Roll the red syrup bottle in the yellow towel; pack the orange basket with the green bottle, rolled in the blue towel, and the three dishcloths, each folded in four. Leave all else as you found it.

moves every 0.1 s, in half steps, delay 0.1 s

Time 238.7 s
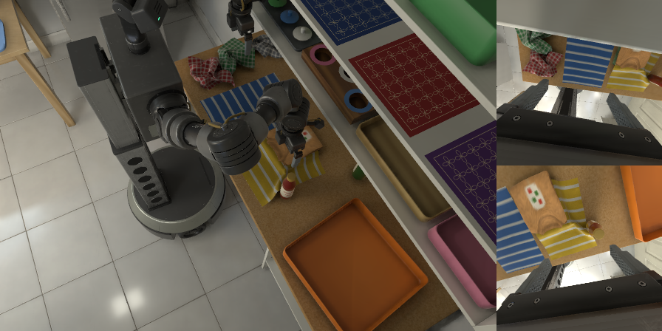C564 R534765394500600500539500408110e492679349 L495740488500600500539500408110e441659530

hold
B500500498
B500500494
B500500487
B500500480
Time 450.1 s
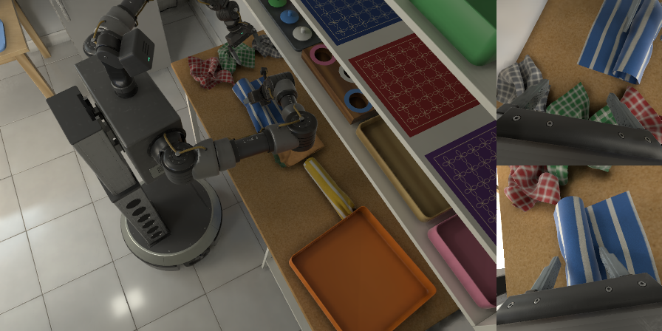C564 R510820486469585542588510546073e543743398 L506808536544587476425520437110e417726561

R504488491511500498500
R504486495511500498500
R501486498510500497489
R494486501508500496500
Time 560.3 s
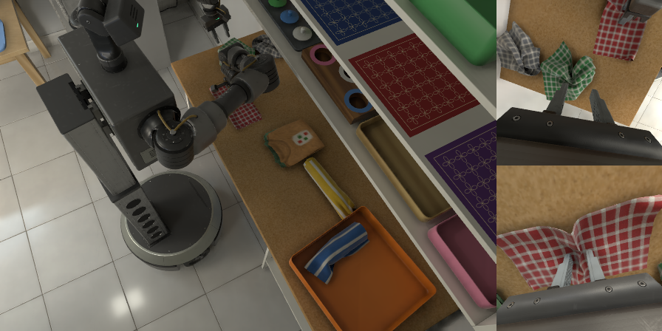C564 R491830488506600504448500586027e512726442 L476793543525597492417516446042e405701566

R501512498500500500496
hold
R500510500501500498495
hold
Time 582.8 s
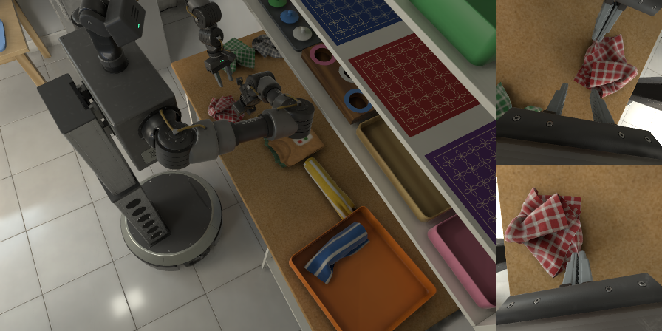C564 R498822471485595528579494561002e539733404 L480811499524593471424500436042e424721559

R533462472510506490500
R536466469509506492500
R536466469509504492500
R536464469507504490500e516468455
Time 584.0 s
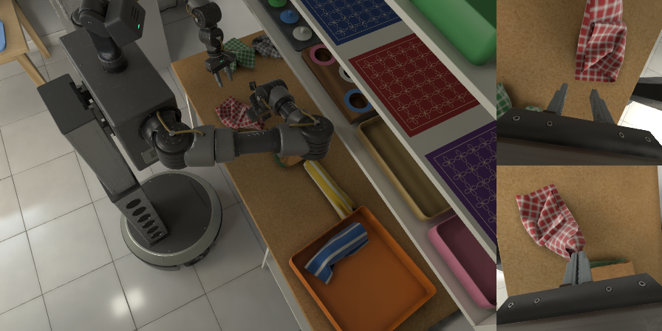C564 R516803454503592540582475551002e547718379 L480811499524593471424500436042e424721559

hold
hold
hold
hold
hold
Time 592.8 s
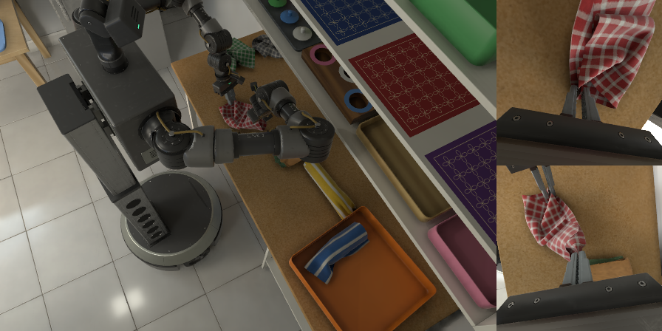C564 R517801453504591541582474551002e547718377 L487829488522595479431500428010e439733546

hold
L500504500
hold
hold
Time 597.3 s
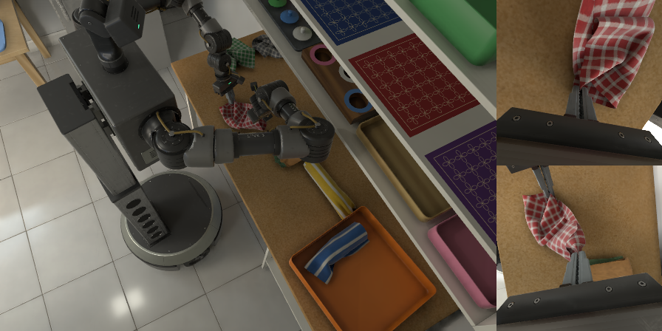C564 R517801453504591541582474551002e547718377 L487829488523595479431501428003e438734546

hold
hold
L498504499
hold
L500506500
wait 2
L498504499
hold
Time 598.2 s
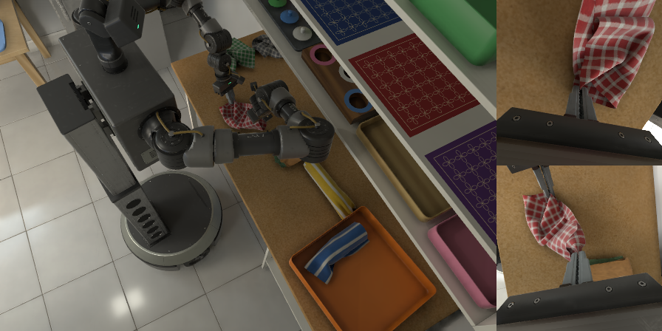C564 R517801453504591541582474551002e547718377 L487829488523595479431501428003e438734546

hold
hold
L498506499
hold
hold
hold
L498504499
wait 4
R499498502 L497498500
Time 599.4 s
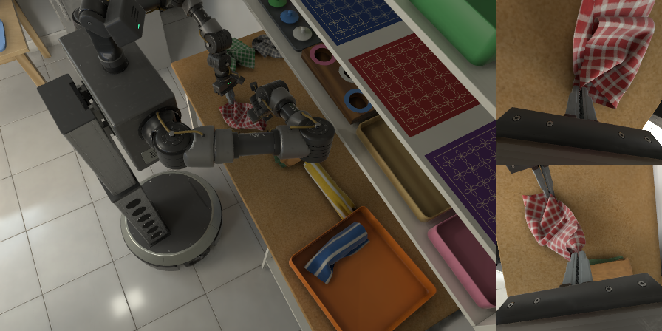C564 R517801454504591541582474551002e547718377 L487829488523595479431501428003e438734546

R497496500 L496488502499502502500
R494492501499500502500 L496476505499504502495
R492488501 L495466506499504502500
R489488504500500503500 L494458511500506500500
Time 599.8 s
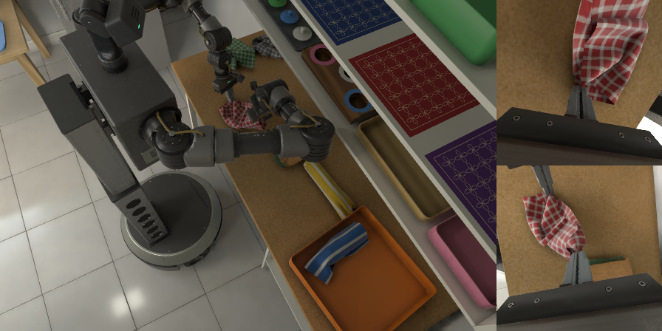C564 R516800454503591540582475551002e547717378 L486825489522595478429500429002e438731547

R486490505499502504500 L492456514500508500500
R484492508 L491456518502510497500
R484492511498500503500 L490456523502512494500
R485494514496500505500 L488458529502512494500
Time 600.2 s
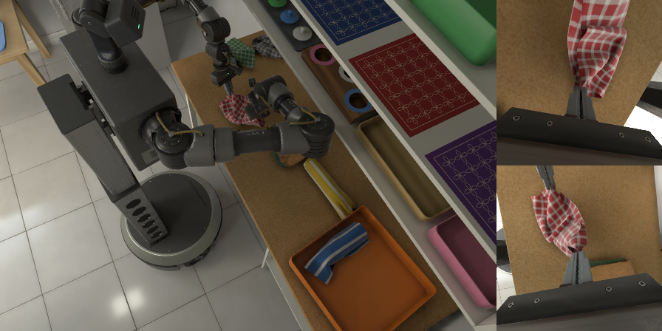C564 R513798455501592540583477550002e547715381 L485816492522595478425502434002e434724551

R484494515496502505500e496486525 L487458530502510494500e471462526
R482494517499502504500 L486460532502510494500e470458523
R484494515499502504500 L485460534502510494500e465466524
R482494514498500506500 L486460532504512495500e464470525
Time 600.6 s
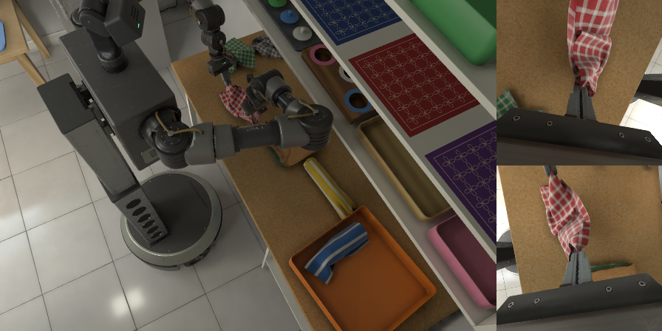C564 R510797458499592538584481550002e546713386 L482808499524594477420506440002e428717556

R483492512 L487458530504512495500
R482492511498500503500 L488460529502510494500
R482492507496502505500 L489460524502510494500
R484490505498502506500 L491460516502510494500
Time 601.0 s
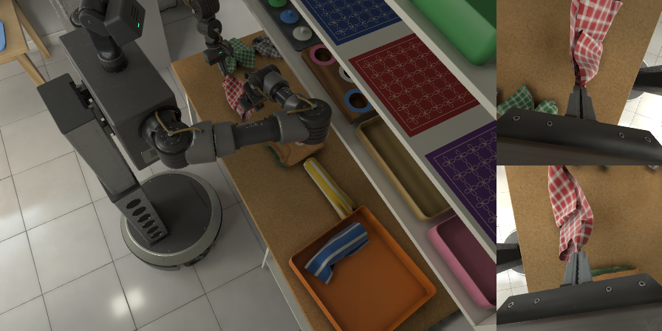C564 R507796460496593537585484550002e545712389 L480801504526594477417510445002e422712560

R484488501499502504500 L493456510502510494500
R485480496501500506500 L493454502500506497500
R486472492501500508500 L491450498494504501500e482464504
R487460490501500508500 L486448495493502502500e478460506
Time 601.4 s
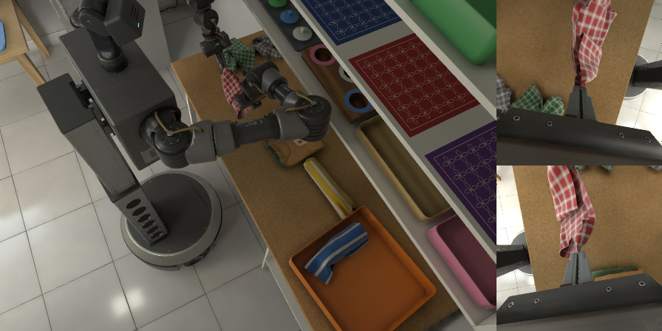C564 R504793460493593536586487550002e545711390 L478792506528593476414513450002e417707562

R484452488501500508500 L485448494493500502500
R484444488502500507500 L482448491493500502500
R484442485502500507500 L479446492492500501500
R484442485502498507500 L476448489492502501500
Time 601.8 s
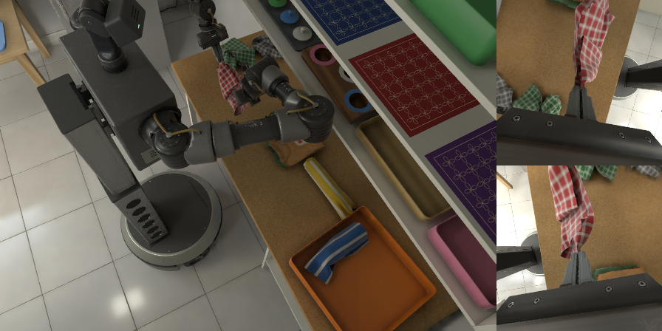C564 R501783458488592538586491549002e545705386 L475782504526592471414509450002e413700563

R480446483501498508500 L473452490492502504500
R478452483501500508500e498462476 L474460488492502504500
R479458482501500508500e497468478 L472466487492500504500
R474468481501500508500 L471472486492500504500
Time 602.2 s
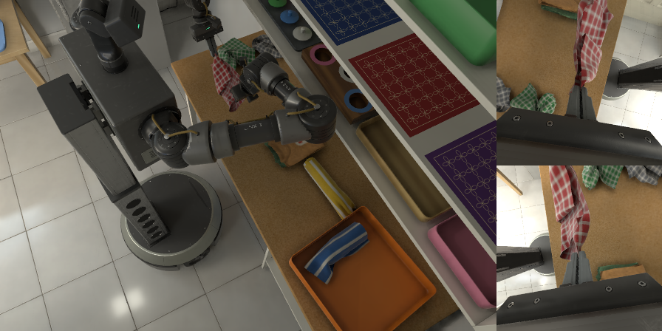C564 R497772455483591539587495550002e545698381 L470772502525591466414504450002e407695564

R470476480500500510500 L466478485492500504500
R464482478499500512500 L463484480491500506500
R461484476497500510500 L460486477491500506500
R458490476497500510500 L458488476492502507500e480492503
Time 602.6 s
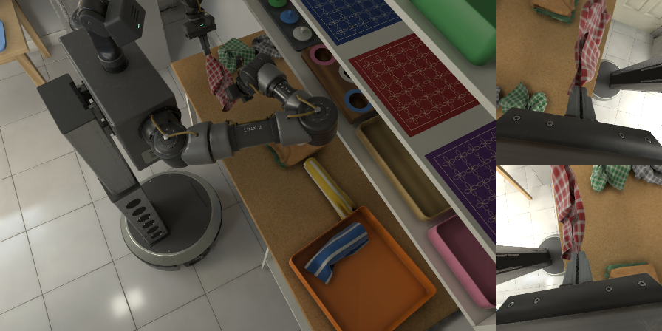C564 R490767450476589539587501550002e545694377 L462768498522589460414498449002e401693566

R460492477497500510500 L460492477492500507500e482490501
R469496482 L469496482495500506500e486494505
R476498485499498504500 L478498486496500505500
R488500493 L488498493
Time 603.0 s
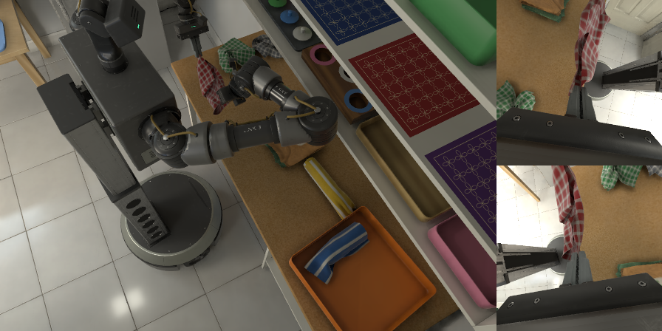C564 R483766446472588537587506550002e545694377 L455767494518588457414493449002e398692566

R496500499500500503500
hold
hold
hold
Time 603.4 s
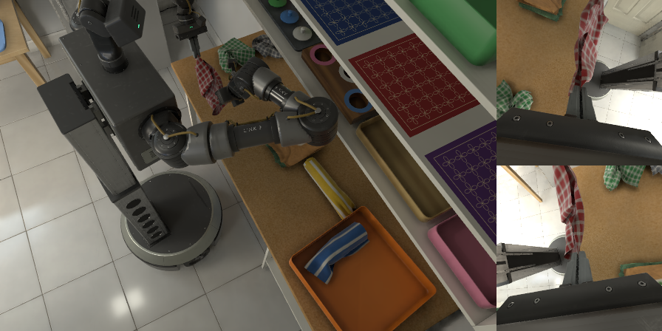C564 R482766446471588538586507550002e545694377 L454766494518588457414493450002e398692566

hold
hold
hold
hold
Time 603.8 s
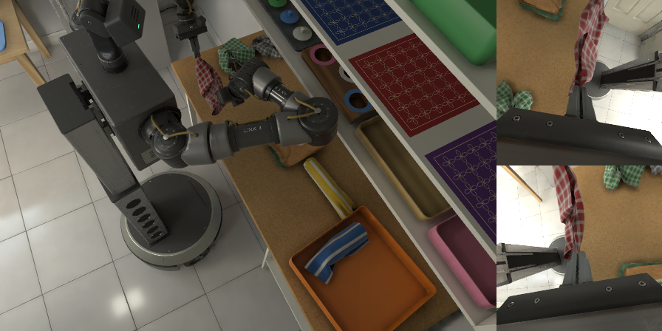C564 R482766446471588538586507550002e545694377 L454766494518588457414493450002e398692566

hold
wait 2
R508500503502500494500 L508500503502500494500
R516502509504500488500 L516502509506500489500
R525504516509500482500e494480515 L526504515510500483500
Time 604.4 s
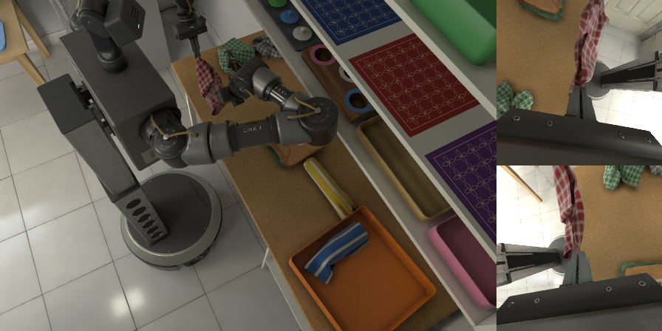C564 R483766446472588538586506550002e545694377 L455767494519588457414494449002e398692566

R532506521511500476500e484446521 L534504521517500478500
R539506524513502470500e467400530 L542504524520500473500
R545504526515502466500e448374543 L545502526521498468500
R550502527518502463500e437378553 L548502529522498467500
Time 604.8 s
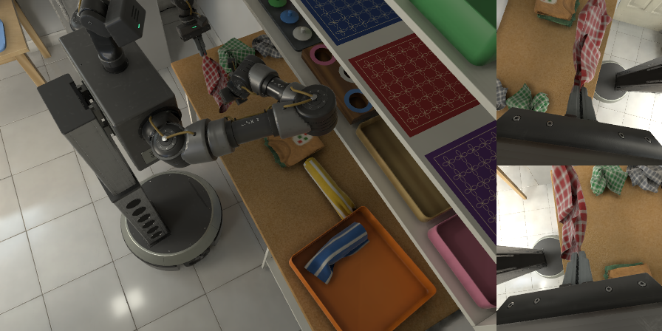C564 R489767450486589544586489550002e542684381 L462767498532589466414511450002e399693566

R551500529518500463500e439406557 L548502529522498467500
R552502527518500463500e451442558 L550504527524500468500
R552502527516502465500e470478553 L550502527522498467500
R548502523515502466500e492510544 L546502525521498468500
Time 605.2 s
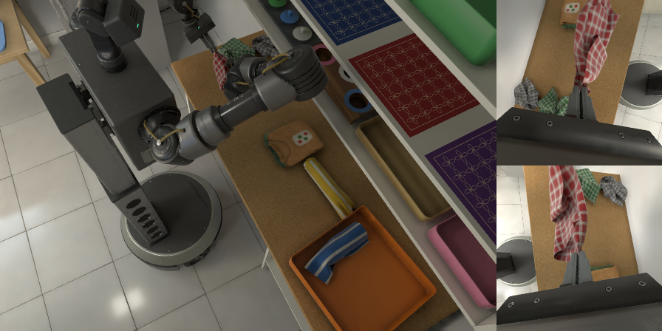C564 R500768456511582556579458546002e529664395 L473768504553582481421541454002e401696566

R539502522513502470500e505526536 L540500523519498472500
R528500516511500476500e503524530 L530500517516500479500
R519500512508500483500e498512526 L520500513511500486500
R510498507504500491500 L511500506507500490500
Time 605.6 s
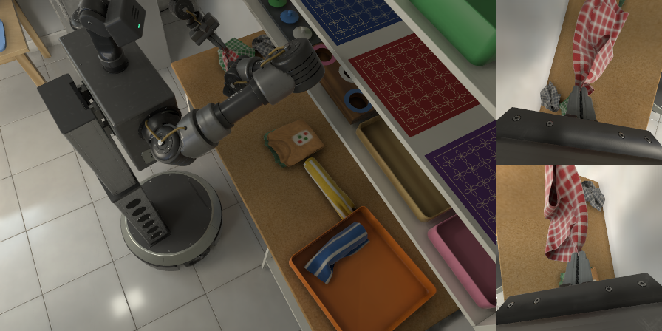C564 R508768460526574562569441541002e529668401 L480768508567574491430559459002e402701566

hold
hold
L500498500
R501500498
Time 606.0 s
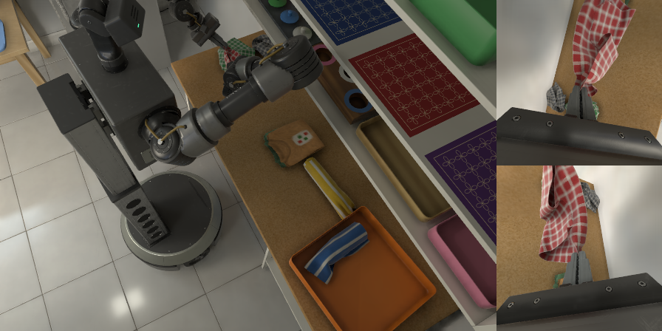C564 R509768461528572563568439540002e529668402 L481768509569572493432562461002e403702567

hold
L500500500
hold
hold
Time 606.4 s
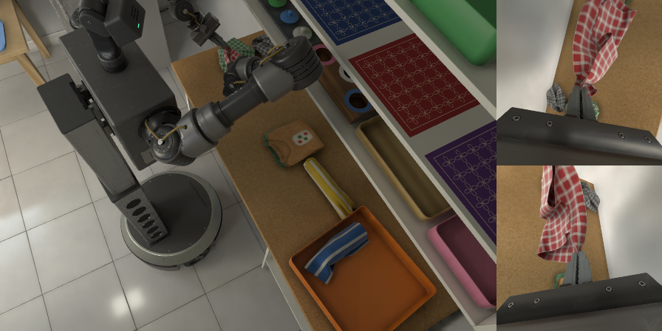C564 R509768461528572563568439540002e529668401 L481768509569572493432562461002e402702567

hold
hold
hold
hold
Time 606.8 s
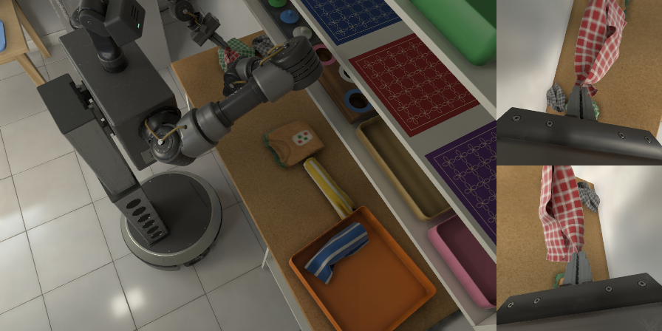C564 R509768461528572563568439540002e529668401 L481768509569572493432562461002e402702567

hold
hold
hold
hold
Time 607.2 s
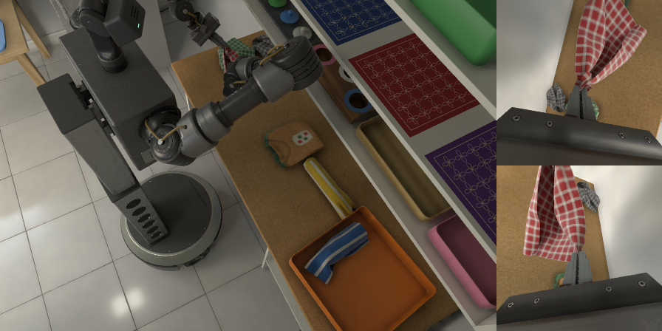C564 R509768461528572563568439540002e529668401 L481768509569572493432562461002e402702567

hold
hold
hold
hold
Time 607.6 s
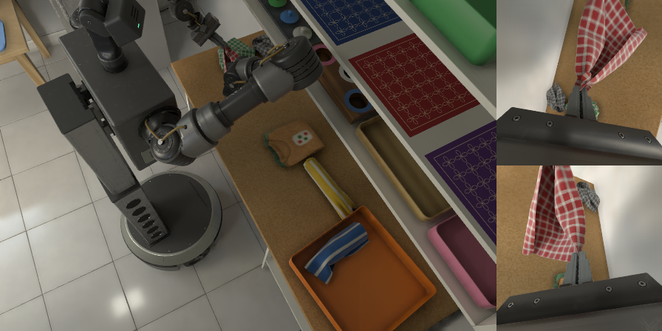C564 R509768461528572563568439540002e529668401 L481768509569572493432562461002e402702567

hold
hold
hold
hold
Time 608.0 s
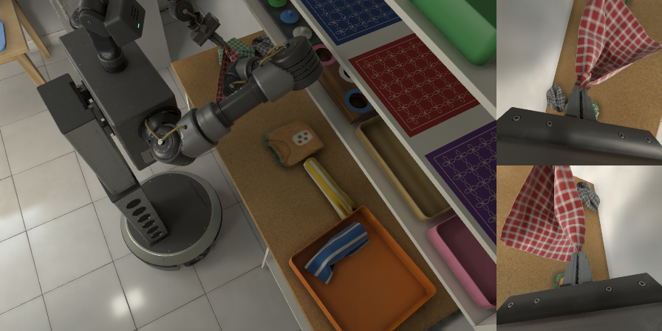C564 R509768461528572563568439540002e529668401 L481768509569572493432562461002e402702567

hold
hold
hold
hold
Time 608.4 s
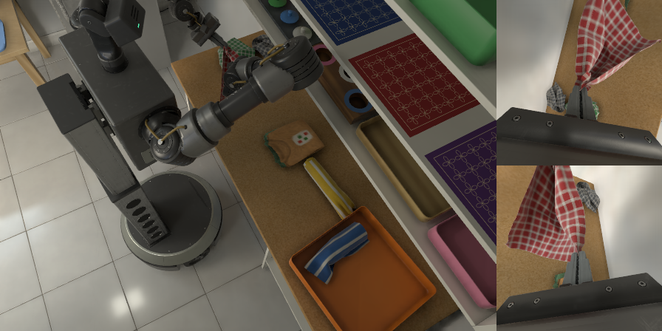C564 R509768461528572563568439540002e529668401 L481768509569572493432562461002e402702567

hold
hold
hold
hold
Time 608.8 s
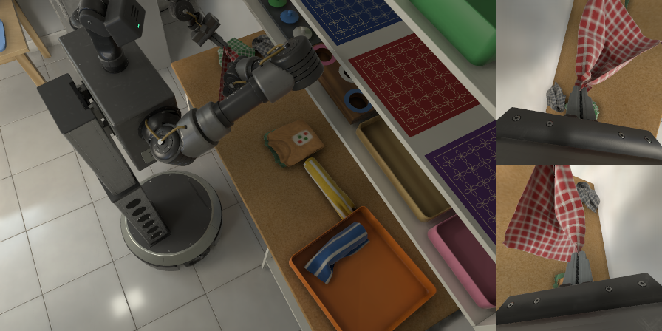C564 R509768461528572563568439540002e529668401 L481768509569572493432562461002e402702567

hold
hold
hold
hold
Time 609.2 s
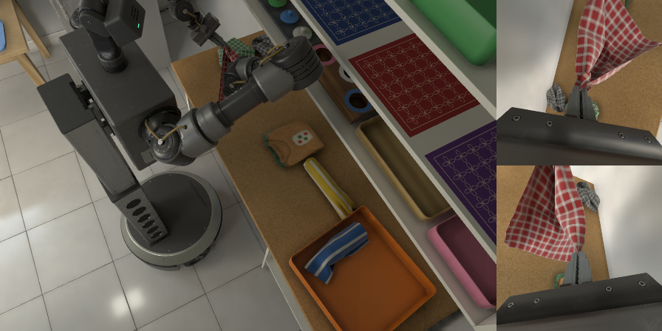C564 R509768461528572563568439540002e529668401 L481768509569572493432562461002e402702567

hold
L500500500500500500538
hold
hold
hold
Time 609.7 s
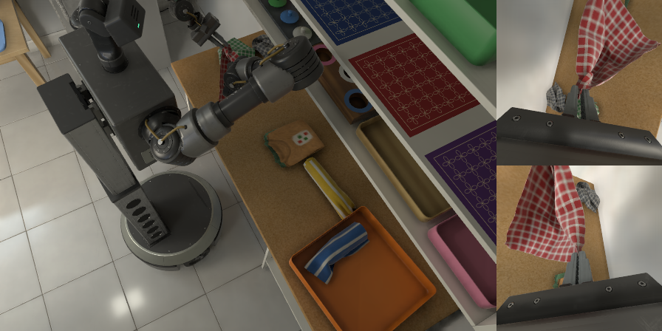C564 R509768461528572563568439540002e529668401 L481768509569572493432562461022e402702567

hold
hold
hold
hold
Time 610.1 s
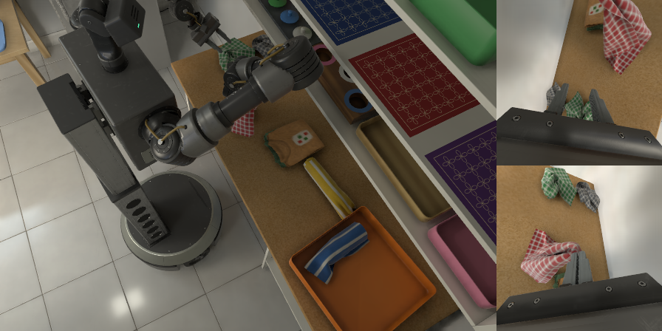C564 R509768461528572563568439540002e529668401 L481768509569572493432562461040e402702567

hold
hold
hold
hold
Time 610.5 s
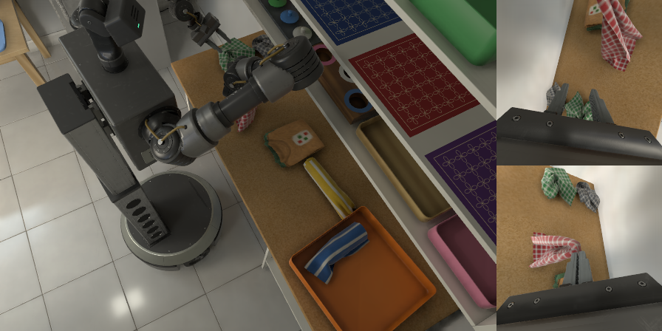C564 R509768461528572563568439540002e529668401 L481768509569572493432562461040e402702567

hold
hold
hold
hold
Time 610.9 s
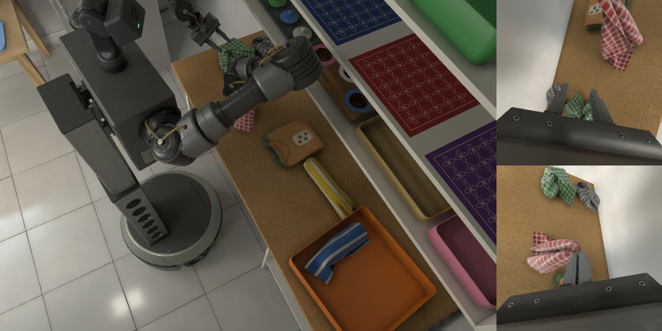C564 R509768461528572563568439540002e529668401 L481768509569572493432562461040e402702567

hold
R499496502 L498496503496500502500
R498492503498502503500 L494490508493502502503
R495488506495502506500 L489482514489504504500
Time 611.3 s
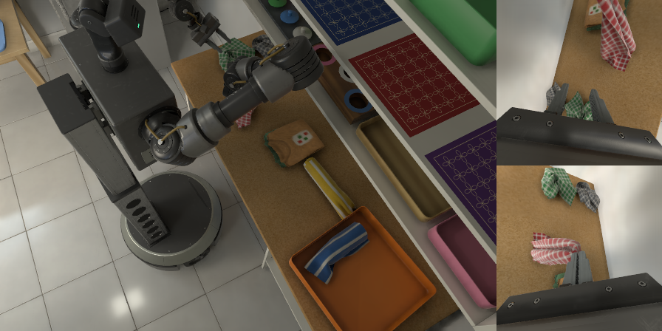C564 R509768461528572563568439540002e529668401 L481768509569572492431561460040e402702567

R491484508494500508500 L485480516485506506503
R489480512493500510500 L483480520483506510500
R489478512493500512500 L483482522483506510503
R490476513493502512500 L483484522481508508500
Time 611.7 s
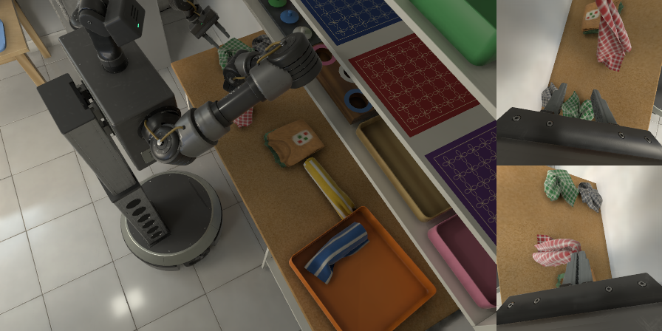C564 R507765463525576560571444542002e527664400 L478765512565574483428554457046e392701569

R489476512492502511500 L482490521480508510500
R488478513492502511500 L483496520478506509500
R486478515492500511500 L483500520478504509500
R488478513492500511500 L483506520478502509500
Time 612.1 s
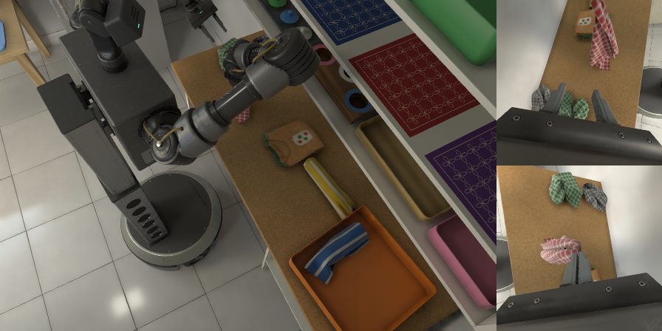C564 R505760466518582555577454544002e524658397 L474762517559575468422542454049e379704570

R489480512492500511500 L484510518480502510503
R488480513492502514500 L482518517480502510500
R486480515492502514500 L482522517478502509504
R486482515492500511500 L484526518478500509500
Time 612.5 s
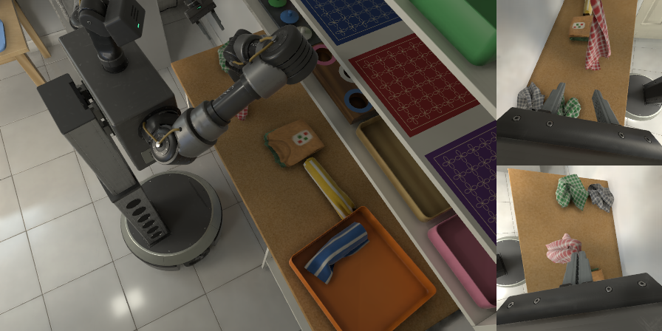C564 R502756468511586550581463546002e522655396 L471765521553573457419529450053e374707570

R485482516492500511500e486486502 L484528518478502509500
R486482515492500511500 L484532515480502510500
R486482515492502511500 L485534514478502509500
R486482515492500511500 L486536509478500509500
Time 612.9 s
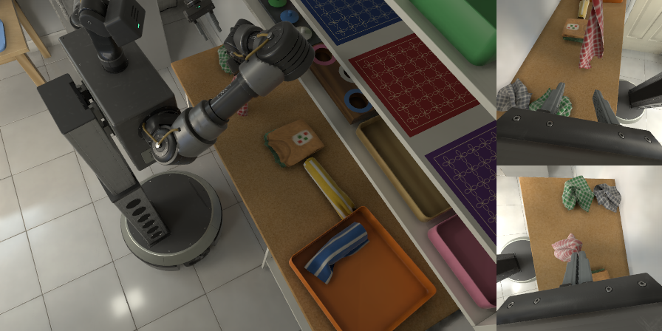C564 R499752472505589545583472548002e520653396 L468771524548569446417516447053e372712570

R485484516493500512500 L490538507478500509503e503514502
R485484516492500514500 L492540504480502510500e513518502
R485484516490502513500 L494542501481502508500e514524501
R485484516492502511500 L498548499483500502500e508532499
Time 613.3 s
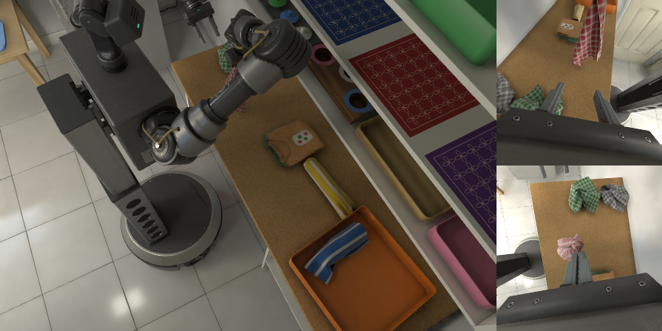C564 R497749474498592540585480549002e519652397 L466777526544564437416505446056e373714571

R482484517492500511500 L500552497486500495500
R482486517493500510500 L500554497490500493500
R485488514493500510500 L500552497492500494500
R490492510496500509500 L501544498492500497500
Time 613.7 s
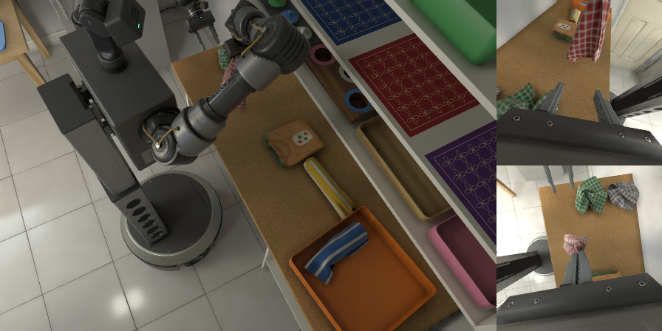C564 R494746478491593535587490549002e518652400 L466788525544556430415500447056e375721570

R494494508 L501534498495500496500
R496496505499500502500 L501516498
R497498500 L498506499
hold
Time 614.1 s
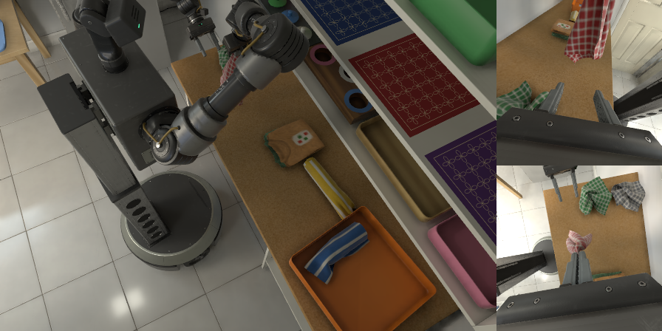C564 R492745480488594532587495549002e517653402 L466795525545553428415500447056e376726570

hold
hold
L502500501
hold
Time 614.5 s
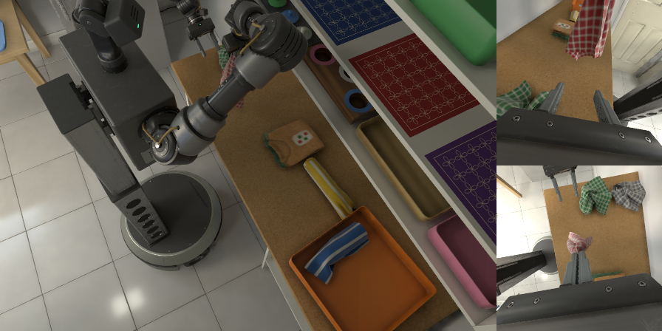C564 R492745480488594532587494549002e517653402 L466795525545553428415500447056e376726570

R501500498
hold
hold
hold
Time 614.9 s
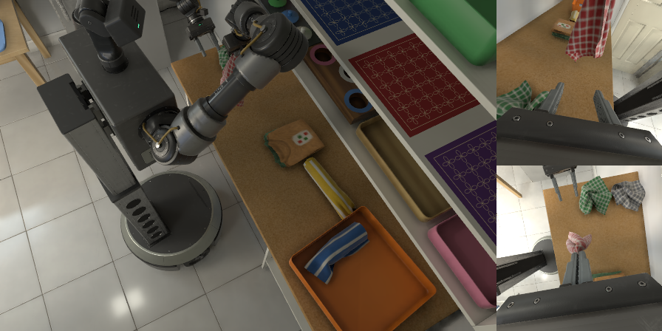C564 R492745480488594532587494549002e517653401 L466795525545553428415500447056e376726570

hold
hold
hold
hold
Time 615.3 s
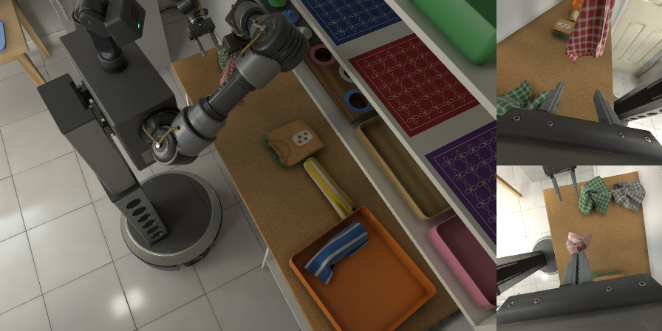C564 R492745479488594532587494549002e517653401 L466795525545553428415500447056e376726570

R500500500
hold
hold
hold
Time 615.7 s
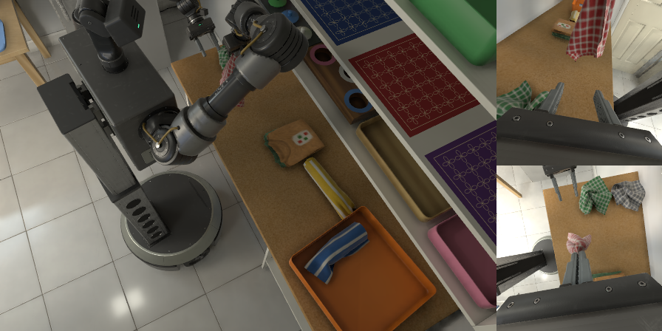C564 R492745480488594532587494549002e517653402 L466795525545553428415500447056e376726570

hold
hold
hold
hold
